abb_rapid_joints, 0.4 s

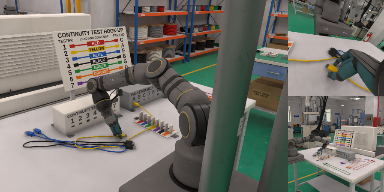R joints 31 74 50 60 145 -106 63, 442 -62 13, -28 -33 -90, -76 65 0, 15, tips 13 20 105, 13 58 106, 6 37 62. Torso joints 512. Base. Camera -210 520 525, 63 -69 -37, -73 -68 3
MoveAbsJ [31.2,74.3,49.9,60.2,144.8,-106.4,63.4], vmax, fine, tool0;
g_MoveTo 14.6;
Set_thumb [13.2,20.4,104.5];
Set_index [12.9,58.0,105.5];
Set_middle [5.7,37.1,62.0];
Set_torso [511.7];
Set_base [0.0,0.0,0.0];

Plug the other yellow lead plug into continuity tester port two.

MoveAbsJ [31.2,74.4,49.8,60.2,144.7,-106.2,63.3], vmax, fine, tool0;
g_MoveTo 6.8;
Set_thumb [12.4,25.4,104.5];
Set_index [13.0,52.9,105.5];
Set_middle [5.6,37.2,61.8];
Set_base [0.1,-0.1,0.0];
